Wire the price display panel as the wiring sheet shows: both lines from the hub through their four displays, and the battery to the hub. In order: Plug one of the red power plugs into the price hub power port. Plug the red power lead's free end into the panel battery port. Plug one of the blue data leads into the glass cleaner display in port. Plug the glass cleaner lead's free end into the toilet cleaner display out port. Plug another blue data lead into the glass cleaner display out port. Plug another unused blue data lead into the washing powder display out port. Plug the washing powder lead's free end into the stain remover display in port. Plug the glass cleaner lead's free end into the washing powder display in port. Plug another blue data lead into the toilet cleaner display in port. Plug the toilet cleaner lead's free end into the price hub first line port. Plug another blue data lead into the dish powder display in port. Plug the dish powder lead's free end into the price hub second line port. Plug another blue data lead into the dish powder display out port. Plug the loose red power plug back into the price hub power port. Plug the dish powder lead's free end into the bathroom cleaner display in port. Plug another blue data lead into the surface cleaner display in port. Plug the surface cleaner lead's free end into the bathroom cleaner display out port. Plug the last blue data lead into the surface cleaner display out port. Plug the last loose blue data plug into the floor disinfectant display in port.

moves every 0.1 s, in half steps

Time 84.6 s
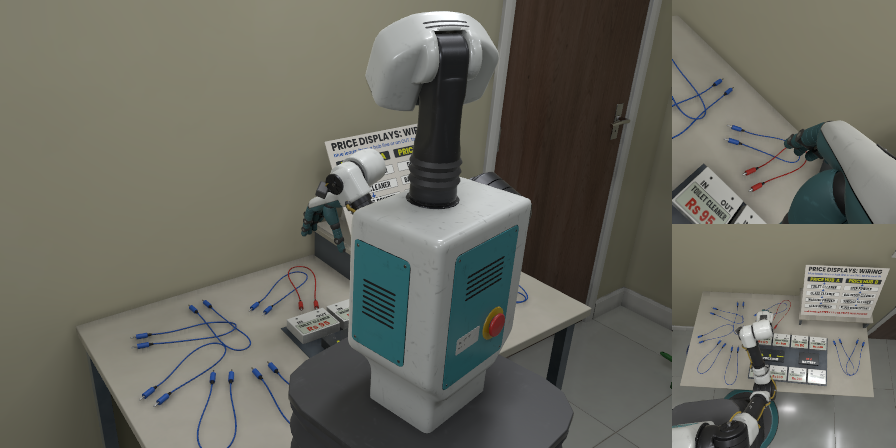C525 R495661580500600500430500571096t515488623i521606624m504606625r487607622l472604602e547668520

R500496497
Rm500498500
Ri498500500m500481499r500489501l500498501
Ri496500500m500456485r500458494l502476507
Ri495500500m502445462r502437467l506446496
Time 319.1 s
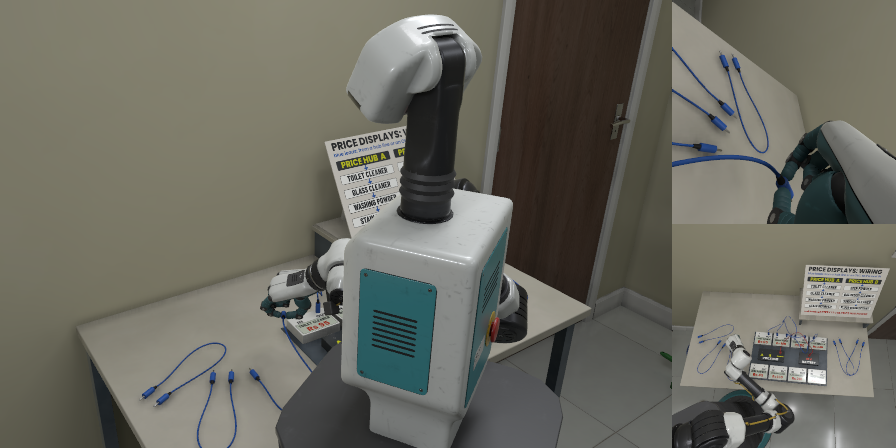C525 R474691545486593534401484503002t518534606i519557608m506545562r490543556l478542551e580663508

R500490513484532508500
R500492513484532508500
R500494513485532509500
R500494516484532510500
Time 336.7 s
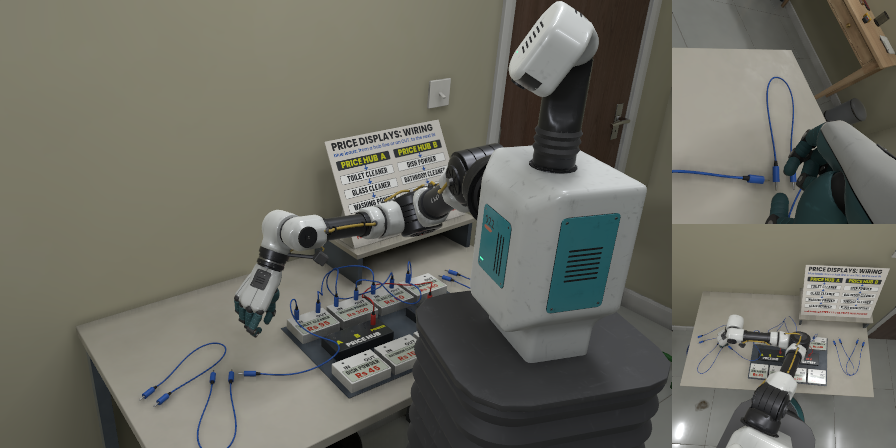C525 R463695539493599515459511410010t518529607i518564608m507543574r490540566l479539560e548645583

R492512494496470515500
R492512494496470515500
R491514493498470516500
R488516493496472518500
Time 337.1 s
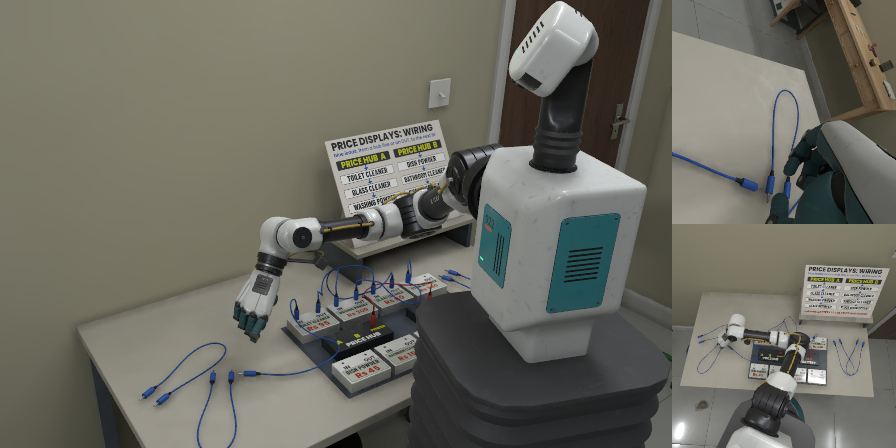C525 R461699538479597508482504402010t518529607i518564608m507543574r490540566l479539560e548647582

R488522493496474518500
R488526496496476518500
R490534497497484513500
R492536497498490509500
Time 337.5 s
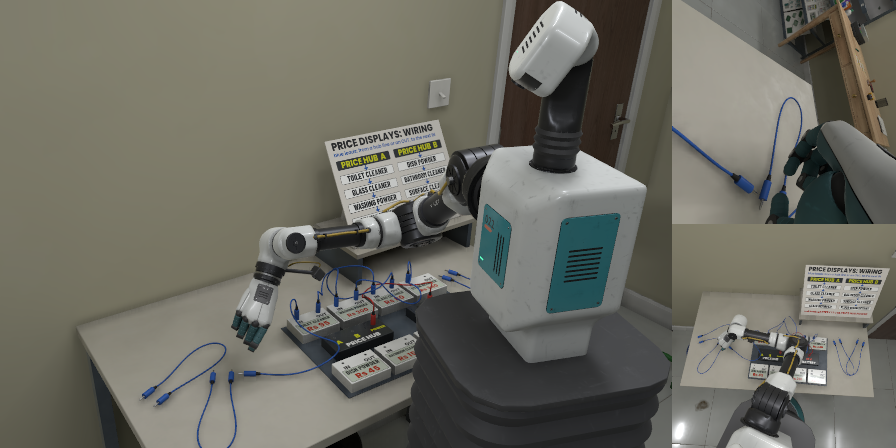C525 R458704537467595502497501400010t518529607i518564608m507543574r490540566l479539560e548651578

R497526498
hold
hold
hold
hold
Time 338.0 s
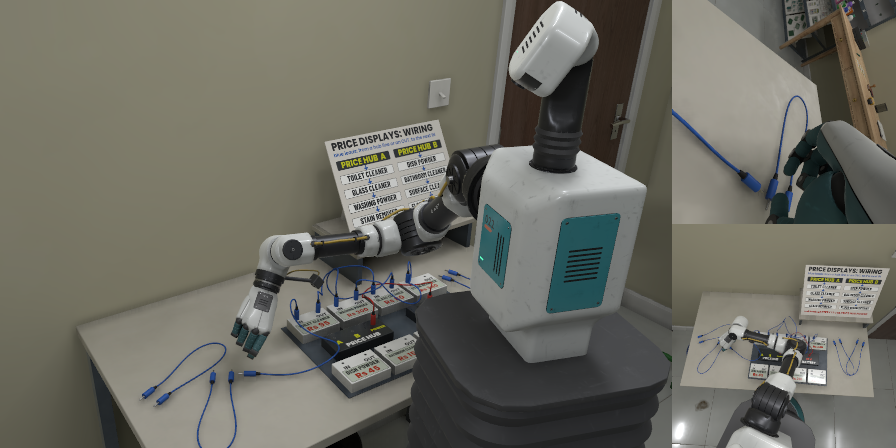C525 R457708537465594500500500400010t518529607i518564608m507543574r490540566l479539560e548654576

R499502494501500508500
R499510492501500518500
R500516490501500524500
R500518490500500526500
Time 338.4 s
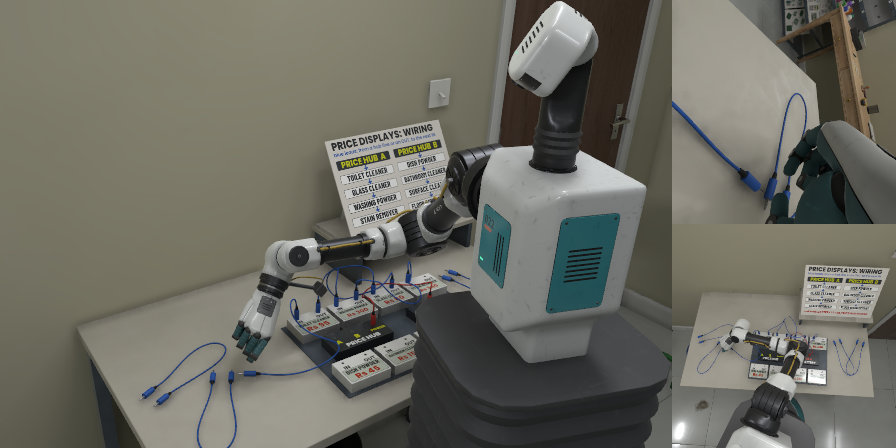C525 R456710536458591501499500400010t518529607i518564608m507543574r490540566l479539560e552654576

R500522490500498526500
R502526491500500526500
R501528493501500524500
R502528494501500521500
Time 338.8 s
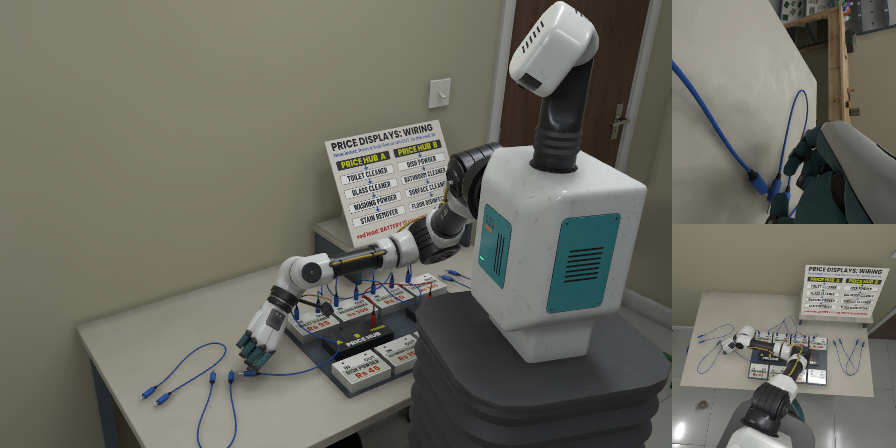C525 R456716535440580501500500400010t518529607i518564608m507543574r490540566l479539560e558658574

R501528496500500513500
R501530496
R498522496
R498516496
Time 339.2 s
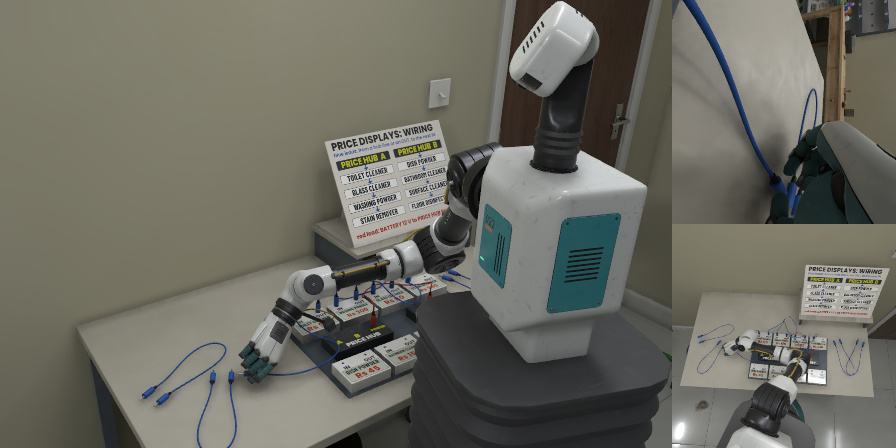C525 R456722534436577500500500400010t518529607i518564608m507543574r490540566l479539560e560661570

R500510497
R501506498
R501504498
Rt501501500
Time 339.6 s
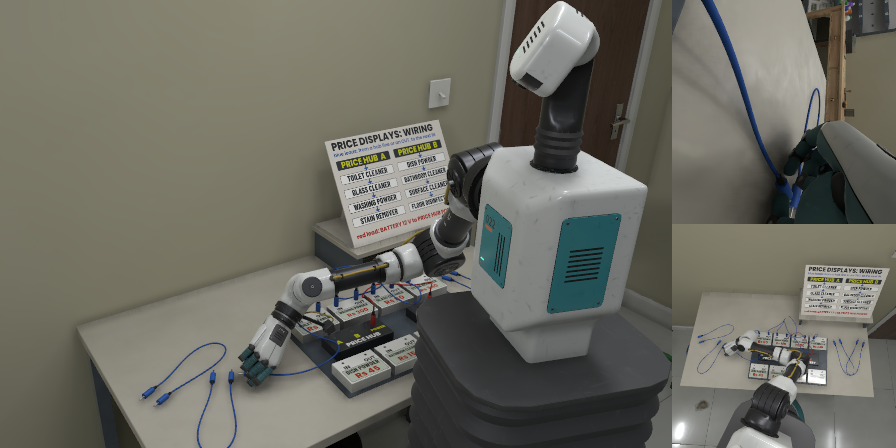C525 R455723534435576500500500400009t517529607i518564608m507543574r490540566l479539560e560662569

hold
Rt501505500i501495500
hold
hold
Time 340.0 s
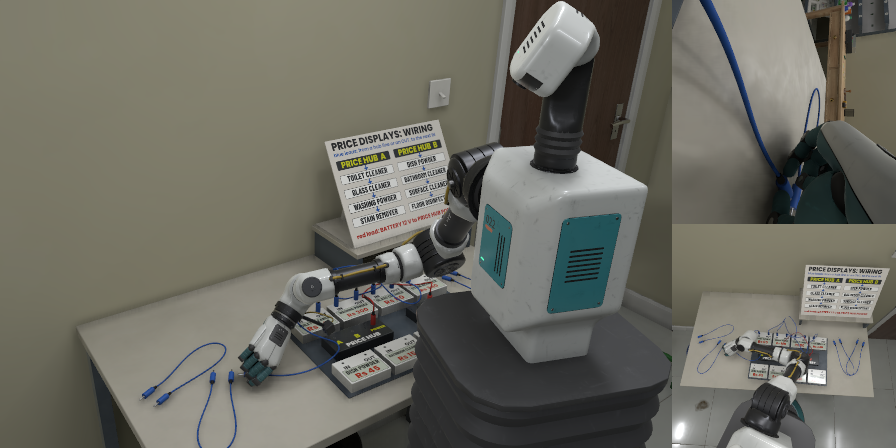C525 R455723534435576500500500400006t517532606i518562607m507543574r490540566l479539560e560662569

R502504501t500502500i500496500
Ri500496501
Rt500498500i500500501
Rt501502498i501497498m500500499r500500499l500500499
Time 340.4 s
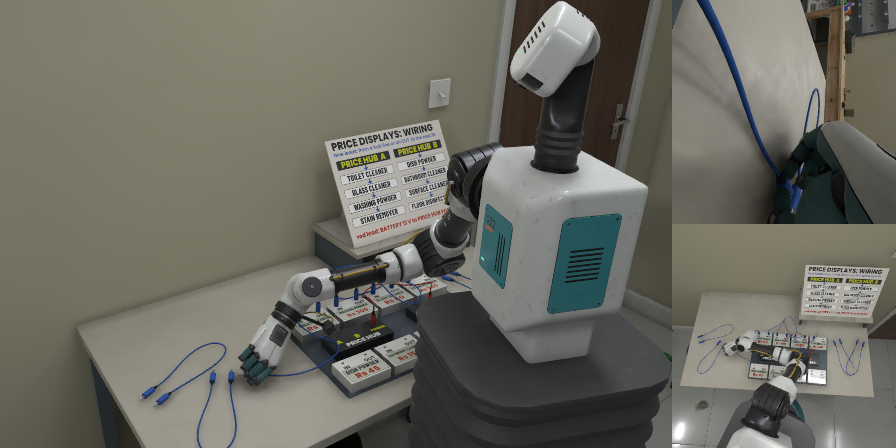C525 R455723534435576500500500400002t517534606i518559608m507543574r490540566l479539560e560662569

Rt501507496i501493496m500500497r500500497l500500497
Rt502510495i502490495
R503494500t501509496m500500497r500500497l501500497
R503486500t501510495i502489495m500500497r500500497
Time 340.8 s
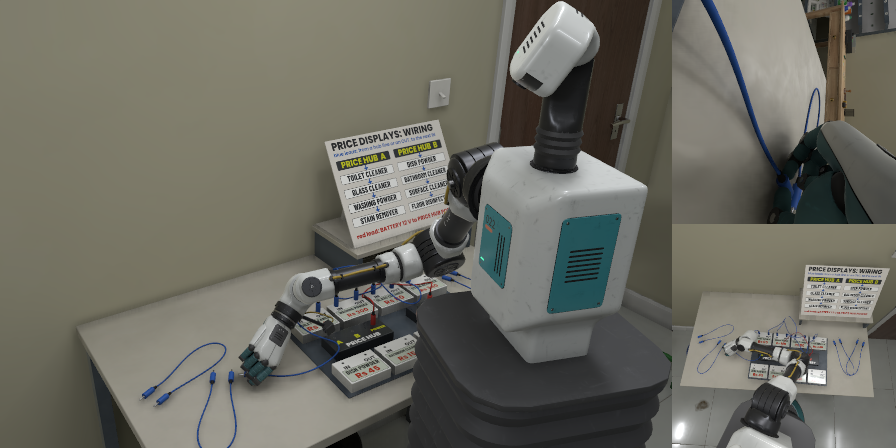C525 R455723534436576500500500400001t518535605i519558607m507543571r490540564l479540557e560662569

R501472498t501509496i502491496m500500497r500500497l501501498
R500460497t501505498i501494498m500500497r500500497l500500498
R498448499t500504498i500495498m500500497r500500497l500500498
R498444499m500500497l500500498
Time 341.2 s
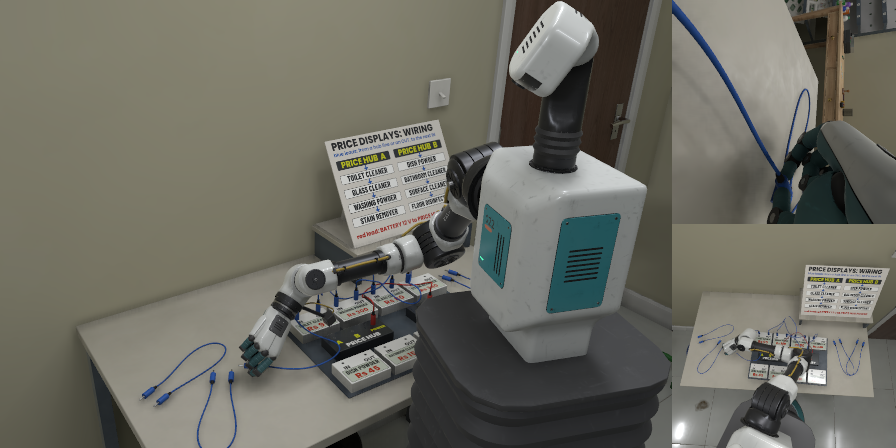C525 R456716534436577501500500400001t518534606i519557608m507543567r490540560l479540554e560658574

R500462497m500500497r500501497l500501498
hold
Rm500501498l500501499
Rr499501499l500501499
R500496497
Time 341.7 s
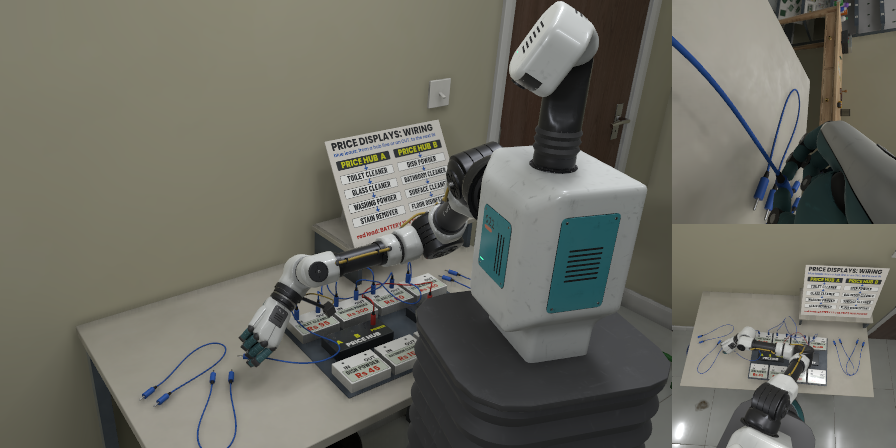C525 R456711534436577500500500400002t517534606i518557608m507544563r490542557l478542551e560655577

R504484495498502499500
R509464489495504496500m500501499r500502499
R519452479489510491500
R529450469484518485500
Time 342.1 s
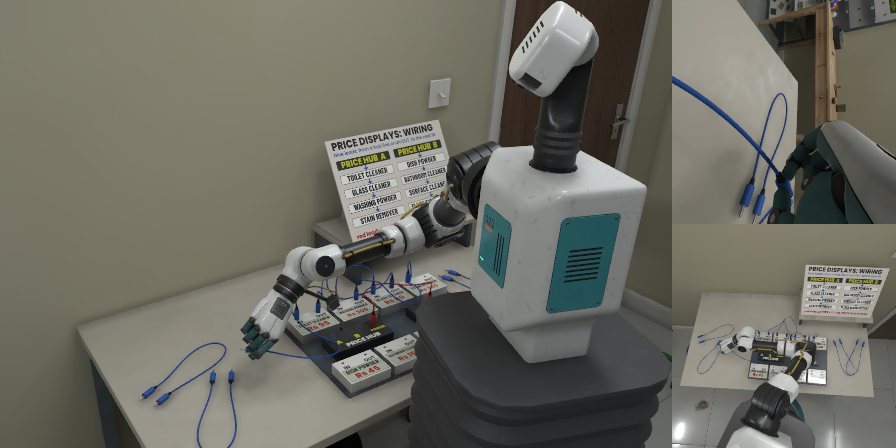C525 R458705532439579500494495400002t517534606i518557608m507545562r490543556l478542551e560651581

R536458464480522480500
R534468463479524478500
R530476468479526478500
R527480473479526478500
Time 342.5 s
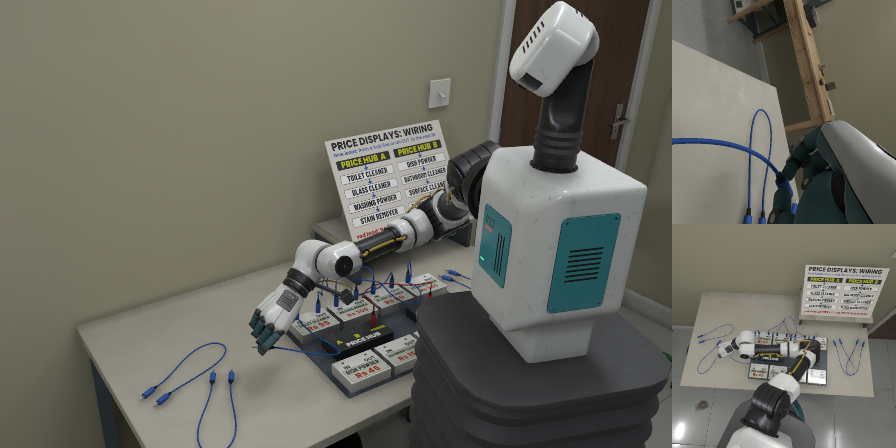C525 R465699526450587497478484404002t517534606i518557608m507545562r490543556l478542551e563647584

R524482473480528480500
R521482476482528481500
R519482479481530482500
R515484484482530484500
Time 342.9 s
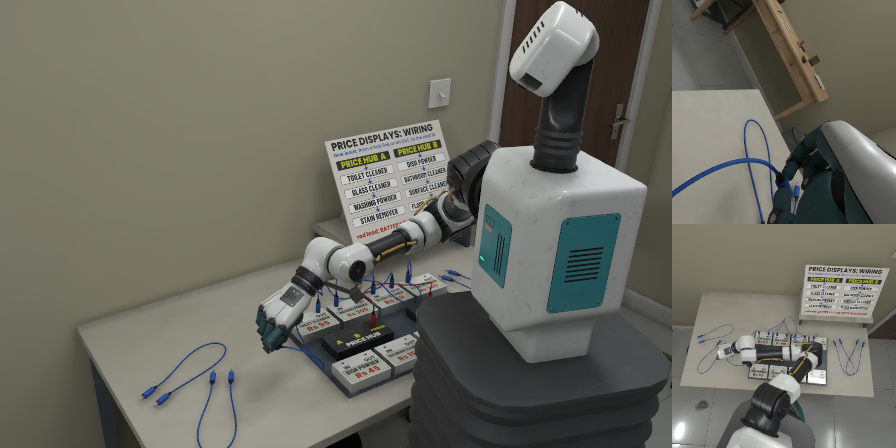C525 R471696521463593493453475415002t517534606i518557608m507545562r490543556l478542551e567648583

R514486486482530484500
R511484486482530484500
R509484489483532486500
R506484492483534486500
